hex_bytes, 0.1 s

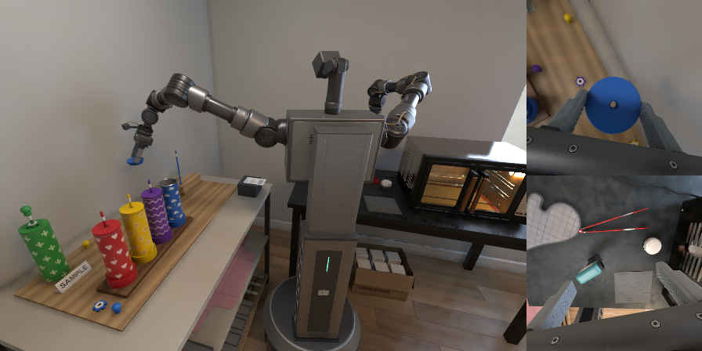R 676 418 1487, 0 100 0, 100 0 -3, 110. L -606 413 1075, -39 88 -26, -56 -1 83, 72. Base. Camera 1532, 0 43 90, 100 0 0

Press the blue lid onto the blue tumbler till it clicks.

80080080080080080000081F70B812867804731804800800800
